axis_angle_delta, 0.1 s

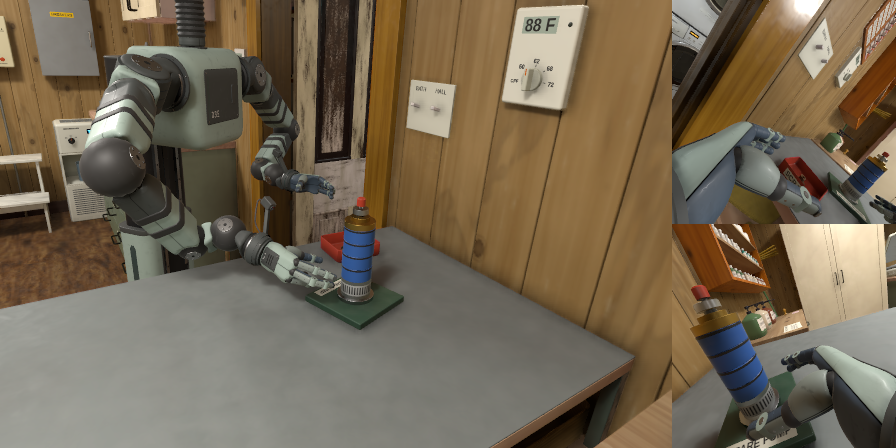R 501 -268 74, 78 52 -35, 56 -83 4, 80, tips 13 -7 104, 20 85 106, 5 86 106, -8 34 55. L 337 100 107, 47 -88 -3, -88 -47 -1, 80, tips 13 7 104, 17 -86 105, 3 -86 106, -11 -86 103. Base. Camera 752 -984 470, -29 88 -37, 95 32 4

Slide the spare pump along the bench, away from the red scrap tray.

right position: 1.0 -0.6 -0.1; rotation: 0.65 -0.25 -0.71 4.2; thumb: 0.0 0.0 0.1; index: 0.0 0.0 0.0; middle: 0.0 0.0 0.0; ring: 0.0 0.0 -0.1
left position: 0.0 0.0 0.0; gripper: 8.0; thumb: 0.0 0.0 0.0; index: 0.0 0.1 0.0; middle: 0.0 0.0 0.0; ring: 0.0 0.0 0.0
base: 0.0 0.0 0.0
